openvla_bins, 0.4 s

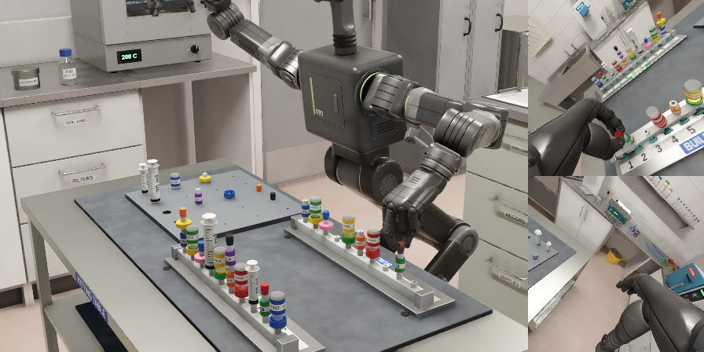R -263 -485 2172, 2 94 33, -87 19 -46, 96, tips 15 -12 123, 21 106 124, 4 106 125, -13 107 122, -28 104 102. L 246 120 1340, -1 95 30, 86 -14 48, 4, tips 15 -34 124, 24 -52 125, 6 -55 125, -10 -43 56, -22 -42 51. Base. Camera 1534, -2 -94 -33

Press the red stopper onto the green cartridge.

128 128 128 128 128 128 255 128 128 128 128 128 128 128 128 128 128 128 128 128 128 128 130 133 130 129 129 126 0 128 128 128 128 128 128 128 128 128 128 128 128 128 128 128 128 128 128
